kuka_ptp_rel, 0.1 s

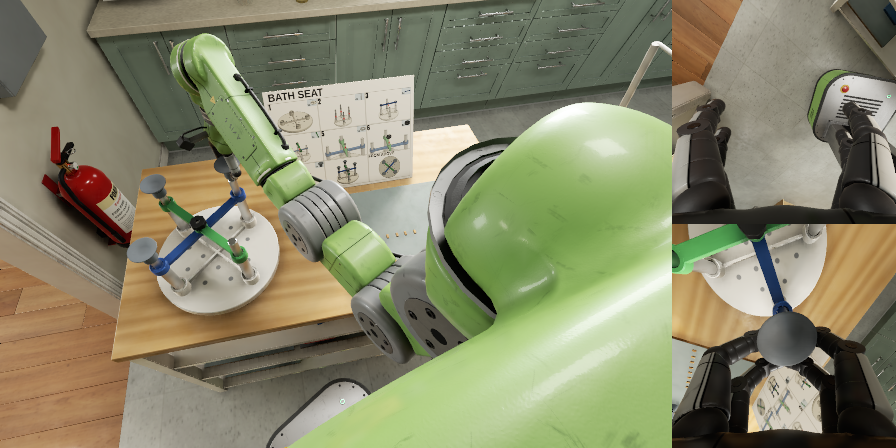R joints 0 18 60 40 121 146 123, 617 -199 1083, 9 0 -100, 100 -3 9, 23, tips 18 -18 145, 18 21 146, -18 5 141, -18 -5 141. L joints 71 -12 3 93 32 -102 59, 174 461 735, 0 0 -100, 14 -99 0, 126, tips 18 74 147, 18 -74 147, -18 -74 147, -18 74 147. Torso joints 800. Base. Head -40 57. Camera 87 -44 1633, 41 -35 -84, -64 -76 0

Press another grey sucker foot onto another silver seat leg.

R: PTP_REL {A1 -0.13, A2 0.33, A3 -0.58, A4 0.08, A5 0.25, A6 -0.34, A7 0.39}
R: GRIP(7.6)
